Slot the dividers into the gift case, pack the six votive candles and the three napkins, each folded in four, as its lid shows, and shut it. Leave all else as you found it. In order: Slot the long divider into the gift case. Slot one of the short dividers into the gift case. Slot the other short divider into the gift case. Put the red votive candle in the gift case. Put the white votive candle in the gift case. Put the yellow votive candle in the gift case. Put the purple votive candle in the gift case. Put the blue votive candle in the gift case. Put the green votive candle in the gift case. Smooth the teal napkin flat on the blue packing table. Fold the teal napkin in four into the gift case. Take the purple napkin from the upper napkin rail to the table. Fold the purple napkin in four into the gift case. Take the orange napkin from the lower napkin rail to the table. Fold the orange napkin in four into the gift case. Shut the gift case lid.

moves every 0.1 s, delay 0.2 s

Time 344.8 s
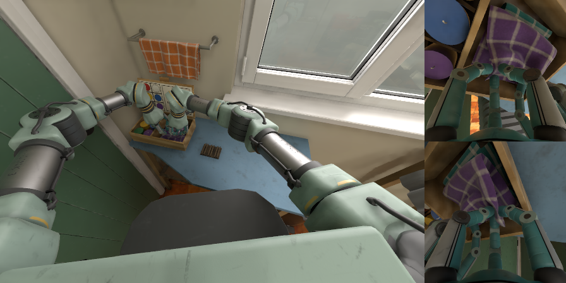C552 R453633370480597514526519405005t500489646i510506646m492504645e522569321 L434634375522598504567482572012t500514646i512494646m488491647e401559306 E494552

Lt500496499i495502498m505503498
Rt500498500i502501500m498501500 Lt500503501i503498501m497498501
Lt500506502i506496503m493496503
Lt500506502i506496503m493496503
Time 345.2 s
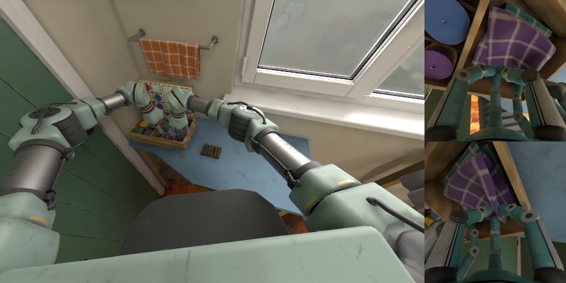C552 R453633370480597514526519405014t500485647i513508647m487508647e522569321 L434634375522598504567482572000t500509645i507496644m494497644e401559306 E494552

Lm495497502
Rt500497500i502501500m498501500 Lt500504501i504497501m495497501
Lt500503500m497498500
hold
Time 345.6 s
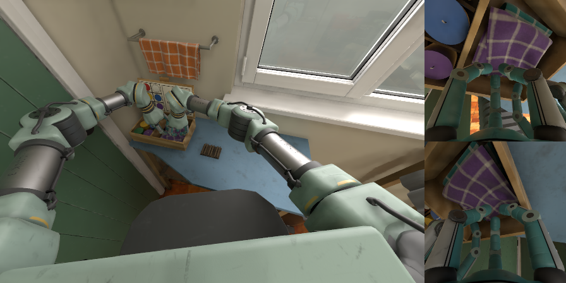C552 R453633370480597514526519405016t500484647i514508647m486508647e522569321 L434634375522598504567482572014t500515647i513493647m487493647e401559306 E494552

hold
Rt500498500i502501500m498501500 Lt500502500i502499500m498499500
L501497499
hold
R502498499
Ri501501500 Lt500501500m499499500
